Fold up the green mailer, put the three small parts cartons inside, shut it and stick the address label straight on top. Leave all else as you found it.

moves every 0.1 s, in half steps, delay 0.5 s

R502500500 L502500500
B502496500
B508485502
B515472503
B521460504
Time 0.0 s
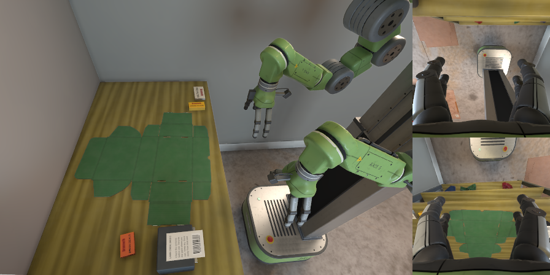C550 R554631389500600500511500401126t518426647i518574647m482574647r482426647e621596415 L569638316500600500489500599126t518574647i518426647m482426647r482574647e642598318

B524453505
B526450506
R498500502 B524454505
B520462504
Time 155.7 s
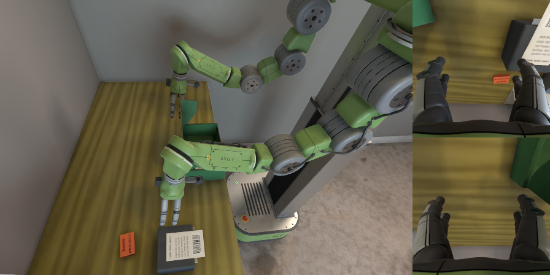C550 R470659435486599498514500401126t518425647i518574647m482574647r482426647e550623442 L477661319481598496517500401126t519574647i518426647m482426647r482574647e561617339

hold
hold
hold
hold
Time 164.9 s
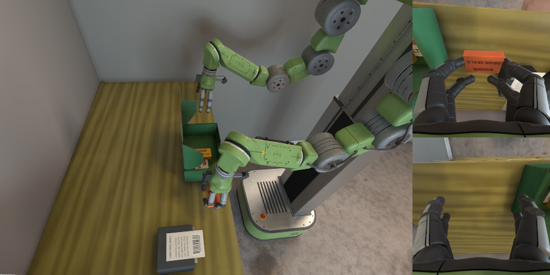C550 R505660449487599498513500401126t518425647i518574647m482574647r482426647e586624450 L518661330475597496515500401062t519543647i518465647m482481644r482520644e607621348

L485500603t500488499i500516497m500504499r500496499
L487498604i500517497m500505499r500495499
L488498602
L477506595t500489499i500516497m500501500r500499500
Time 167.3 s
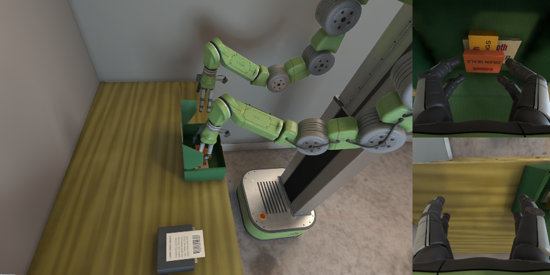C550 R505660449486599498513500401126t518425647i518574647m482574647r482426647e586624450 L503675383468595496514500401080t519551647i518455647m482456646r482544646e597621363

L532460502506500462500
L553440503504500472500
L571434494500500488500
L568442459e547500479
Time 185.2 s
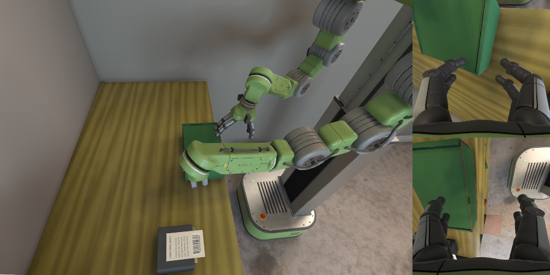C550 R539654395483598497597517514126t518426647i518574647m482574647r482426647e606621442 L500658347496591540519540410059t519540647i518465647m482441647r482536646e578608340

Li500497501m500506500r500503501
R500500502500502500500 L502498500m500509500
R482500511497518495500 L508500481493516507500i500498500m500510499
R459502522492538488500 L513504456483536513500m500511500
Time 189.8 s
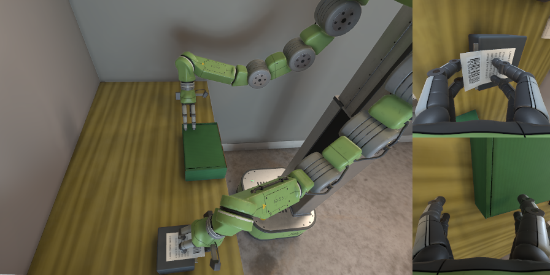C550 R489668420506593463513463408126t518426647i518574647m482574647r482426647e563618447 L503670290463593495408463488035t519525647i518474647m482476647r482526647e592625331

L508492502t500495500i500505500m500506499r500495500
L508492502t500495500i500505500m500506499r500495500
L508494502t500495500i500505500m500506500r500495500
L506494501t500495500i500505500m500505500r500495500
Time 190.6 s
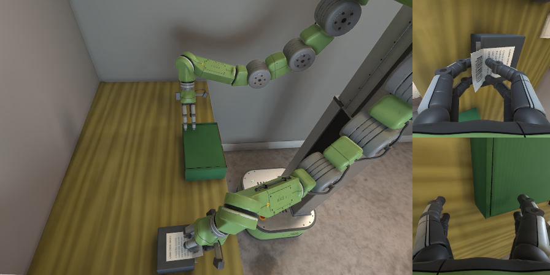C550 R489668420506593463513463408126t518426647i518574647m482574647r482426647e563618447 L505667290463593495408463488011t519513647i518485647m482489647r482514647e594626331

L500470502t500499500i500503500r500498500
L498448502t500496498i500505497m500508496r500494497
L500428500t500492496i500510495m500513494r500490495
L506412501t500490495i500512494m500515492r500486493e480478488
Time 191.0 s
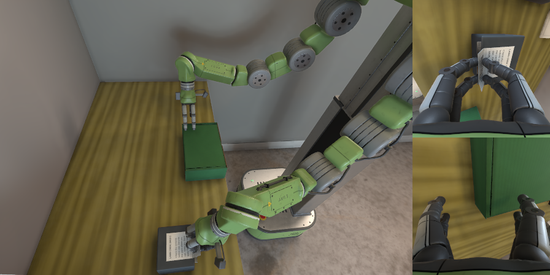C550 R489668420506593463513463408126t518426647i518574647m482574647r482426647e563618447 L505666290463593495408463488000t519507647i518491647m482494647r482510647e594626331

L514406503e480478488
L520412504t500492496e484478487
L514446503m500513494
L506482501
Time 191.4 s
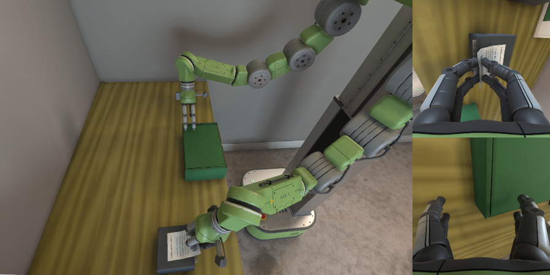C550 R489668420506593463513463408126t518426647i518574647m482574647r482426647e563618447 L505656290463593495408462488000t519506647i518493646m482495647r482508647e592623330

hold
hold
L504498542500500502500
L505496585499500506500
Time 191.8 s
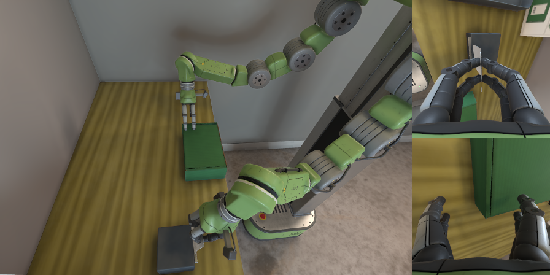C550 R490668420506593463514463408126t518426647i518574647m482574647r482426647e563618447 L507640291463593495408462488000t519505646i518493646m482496646r482508647e589619328

L506494603499500506500
L503494605501500506500
L502496602501500506500
L502496600501500506500
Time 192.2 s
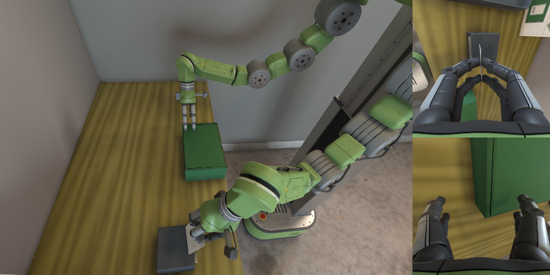C550 R489668420506593463513463408126t518426647i518574647m482574647r482426647e563618447 L507639294462592495408462488000t519505646i518493646m482496647r482508646e590620330

L502496598501500506500
L502498598501500506500
L502496598499500506500
L504494599499500506500
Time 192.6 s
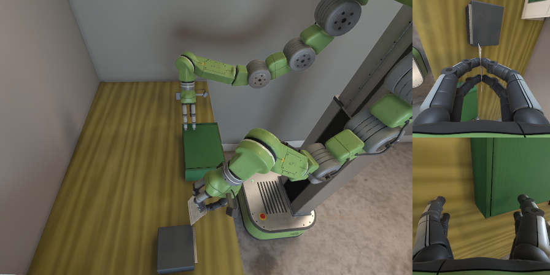C550 R490668420506593463513462408126t518426647i518574647m482574647r482426647e563618447 L508638316458590494410457488000t519505646i518493646m482496647r482508646e595624341

L504496599501500506500
L502496598501500506500
L502496598501500506500
L502498598501500506500
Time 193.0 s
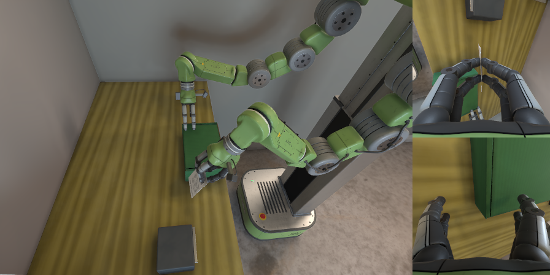C550 R489668420506593463513463408126t518426647i518574647m482574647r482426647e563618447 L508638337454588493413453488000t519505646i518493646m482496647r482508647e600627349

L497506597
L491516596
L489522596
L488520587500500502500
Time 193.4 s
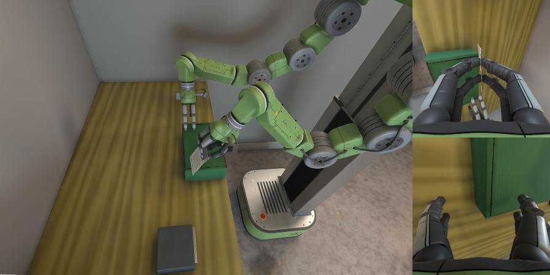C550 R490668420506593463513463408126t518426647i518574647m482574647r482426647e563618447 L508637359449586492415449487000t519505646i518493646m482496647r482508646e602628356

L495512554
hold
L502498498502502500500
L503498496
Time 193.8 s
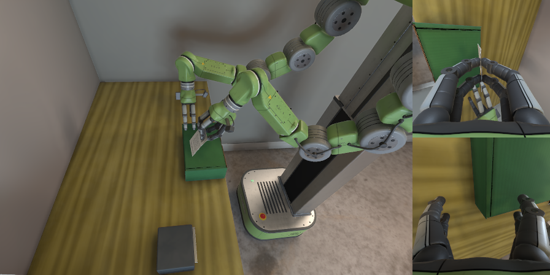C550 R490668420506593463513463408126t518426647i518574647m482574647r482426647e563618447 L506640380448585492416448487000t519505646i518493646m482496647r482508647e601627363

L500502498
L496522499
L496542499
L514548501499500504500
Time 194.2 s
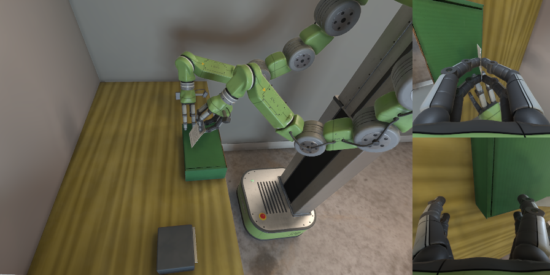C550 R489668420506593463513462408126t518426647i518574647m482574647r482426647e563618447 L505642387448585492416447488000t519505646i518493646m482496647r482508646e600627366

R501500494 L536548503
R502502482 L544550503501500504500
R502506470 L542548504501500504500
R505510454 L532544502
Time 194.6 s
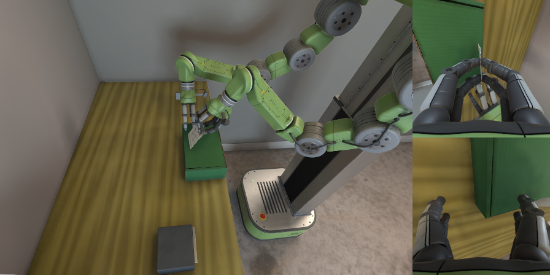C550 R489668420506593463513462408126t518426647i518574647m482574647r482426647e563618447 L504646387448585492416447488000t519505646i518493646m482496647r482508647e601628365

R509512445 L522536502
R508506463 L512520500
R505500487
R502498498
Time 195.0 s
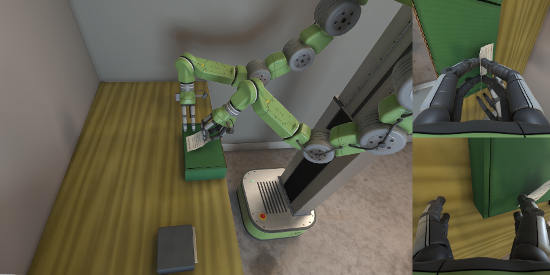C550 R489669417506593463514462408126t518426647i518574647m482574647r482426647e562618446 L512657388445583492418445488000t519505646i518493646m482495647r482507646e611633362

hold
hold
hold
L502500498
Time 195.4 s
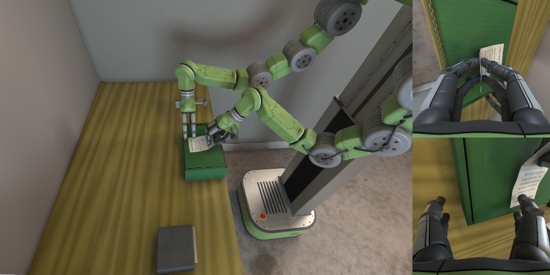C550 R490671409506593463514463408126t518426647i518574647m482574647r482426647e563618443 L515662388445583492418444488000t519505646i518493646m482495647r482507646e615634360

hold
hold
L502498498
hold
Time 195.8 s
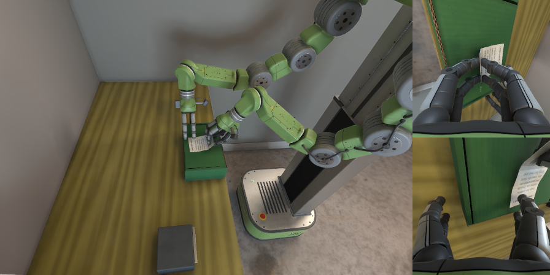C550 R490671409506593463513462408126t518426647i518574647m482574647r482426647e563618443 L515662389445583492418444488000t519505646i518493646m482495647r482507646e615634360

hold
R505506487 L502498498500506502500
R507512475 L503498496500512502500
R506518479
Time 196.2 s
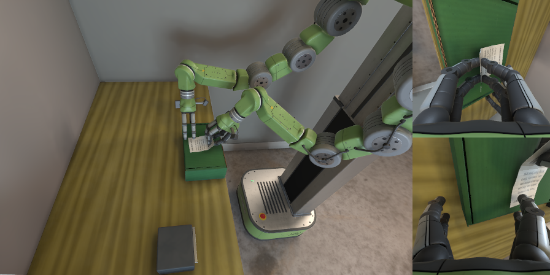C550 R490671409506593463513462408126t518426647i518574647m482574647r482426647e563618443 L515662388445583492418444488000t519505646i518493646m482495647r482507646e615634360

R502518490
R500518502i500499500
R501520506m500499500 Li500512494m500515492r500488495
R503518505i500496501m500497500
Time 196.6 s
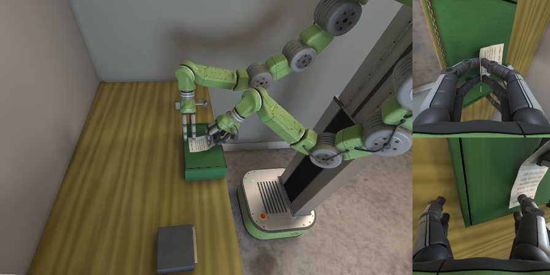C550 R491672407506593463513462408126t518426647i518574647m482574647r482426647e563619442 L515662388444583494418444492000t519505646i518493646m482495647r482507646e616635360

Ri500493503m500494502
Ri500491504m500492503
Ri500489504m500490504 L500498498
Ri500488505m500489504 Lt500495498i500509496m500512494r500491496
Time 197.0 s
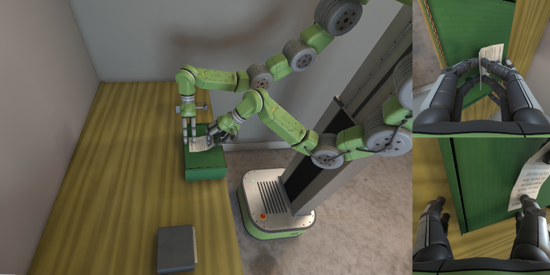C550 R491675406506592461514461409126t518426647i518579644m482579645r482426647e563619442 L515662388444583495418444492000t519505646i518493646m482495647r482507646e616635359

Ri500487505m500488505 Lt500498499i500503499m500504498r500497499
Ri500487505m500488505 L502500498t500501500i500499500m500499500r500501500
Ri500486505m500487505 Lt500501500i500499500m500499500
Ri500486505m500486505 Lt500502500i500498500m500498500r500502500
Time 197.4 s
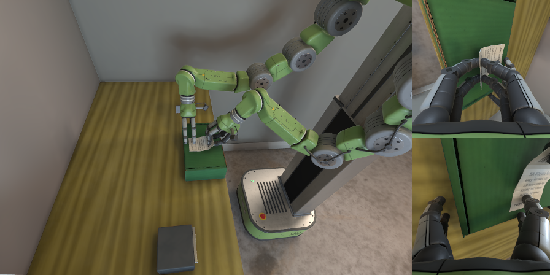C550 R491675406506592461514460409126t518426647i518580644m482580644r482426647e563619442 L515662388444583495418444492000t519505646i518493646m482495647r482507646e616635359

Ri500485505m500486505 Lt500502500i500498500m500498500r500503500
Rm500485505 Lt500506500i500494500m500493499r500506500
Ri500485505 Lt500507500i500493500m500490499r500506500
Rm500485506 Li500496500m500489499
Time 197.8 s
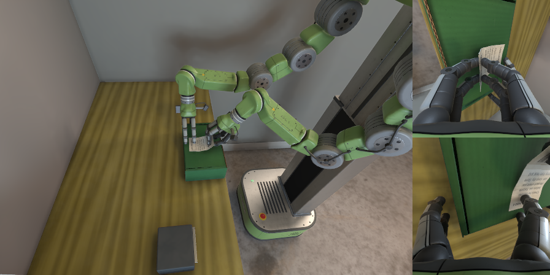C550 R491675406506592460514460409126t518426647i518578645m482578645r482426647e563619442 L515662388444583495418444492000t519506646i518491646m482494648r482508647e616635359

Ri500484506m500484506 Lt500503500m500491499
hold
Ri500484506m500484506
Rm500483506 L507498504500502498500
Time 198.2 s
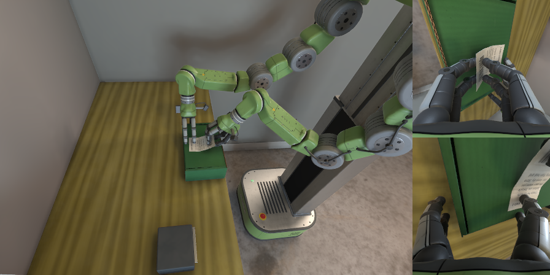C550 R491675406506592460514460410126t518427647i518576645m482577645r482426647e563619442 L515662387444583495418444492009t519512646i518487646m482489647r482512646e616635359

Ri500484506 L524500505502502492500m500497500
Ri500484505 L542504506502500488500e513504498
Ri500484505 L556506514500494488500m500498501e519506498
Rm500483506 L560506516500490490500m500502501e521502496
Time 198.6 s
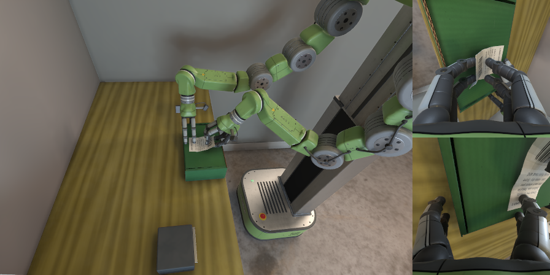C550 R491675405506591460514459410126t518427647i518576646m482576646r482426647e563619442 L515662387444583494418444492013t519514646i518485646m482483646r482515647e616635359

Rm500483505 L564512515502492492500m500504501e533502490
Ri500484504m500483505 L565522511501496494500e538504481
Rm500482505 L544536507e532506484
R505516505 L518544502e518506489
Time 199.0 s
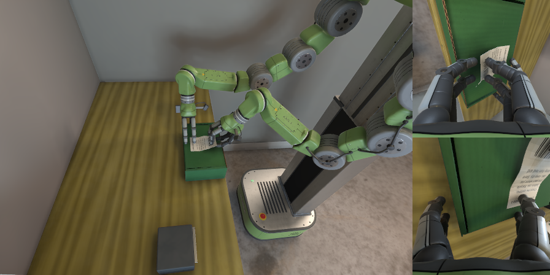C550 R491675406506591460514459410126t518427647i518574647m482575646r482426647e563619442 L523663389449586494414449491013t519514646i518485646m482481646r482515647e619635359

R523516507 L506532501e507504495
R543516509 Le502502498
R557516510
R564518507i500487504 Lr500503501
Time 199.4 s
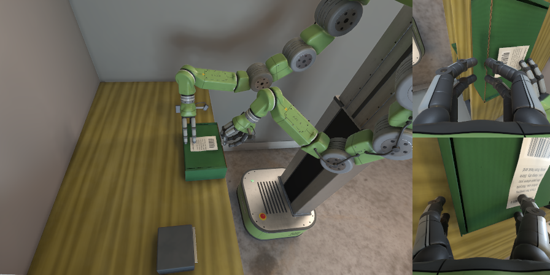C550 R491674405506591460514459410126t518427647i518574647m482575647r482426647e563619442 L535668391453588493413452487013t519514646i518485646m482484647r482515647e626636355

R564518507i500488504m500486504 Lr500504501
R562518505i500490504 L500500500
R562518505 Lr500505502
R558512504i500489504m500489503
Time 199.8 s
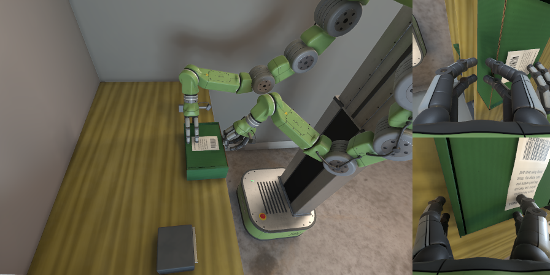C550 R496674406505591460513459409126t518427647i518571647m482572647r482426647e569623443 L536672391453588493413453487013t519514646i518485646m482485647r482512646e627637354

R540484506m500490503 Lr500506502
R519458508i500492503m500491503 Lr500506502
R505460505i500499500m500497501 Lr500506502
Ri500509497m500509498
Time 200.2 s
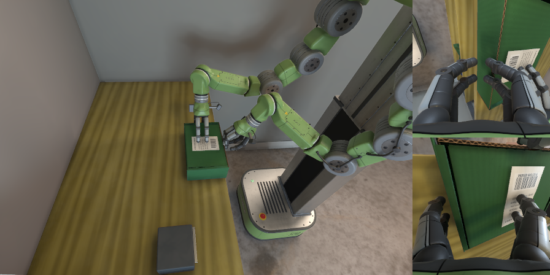C550 R507674407504591460512459409126t518427647i518572648m482570648r482426647e580629444 L536672391453588493413453487013t519514646i518485646m482485647r482512645e627637354

Ri500511496m500511497
Rm500510497 Lr500502500
R503492505 L508498500t500503500i500497500m500497500r500504500
R511468527 L540490494t500509500i500491500m500492499r500510499
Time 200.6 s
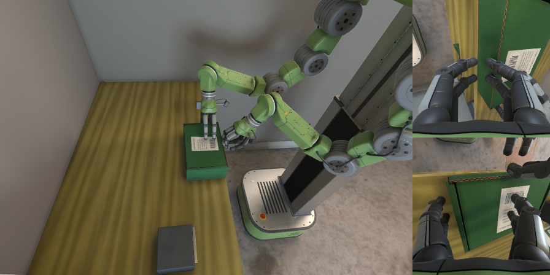C550 R512668409505592462513462409120t518427647i518563651m482562650r482426647e583629445 L536672391453588493413453487013t519514646i518485646m482485647r482516647e627637354

R522444551m500501499e515480517 L574480486t500514500i500486500m500486500r500512499e524498484
R532446574e510484512 L584464466t500517500i500483500m500483500r500514499e558492457
R533460588e527472528 L576450446t500515500i500484500m500483500r500513499e539490471
R532470592 L558448426t500510500m500489500r500509500
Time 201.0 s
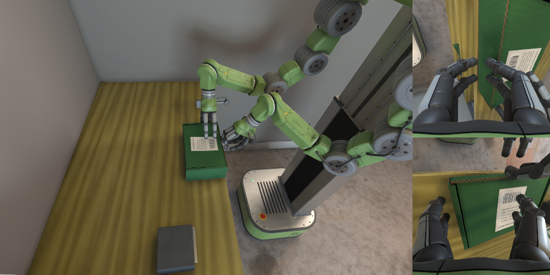C550 R513667409506593463514462408126t518427647i518573647m482573647r482426647e583629445 L536672391453588493413453487014t519515646i518485646m482485647r482519648e628637354

R532472594 L540454414
R530472594 L529458406i500497500
R529472588 L524458403
R521482555 L524458401
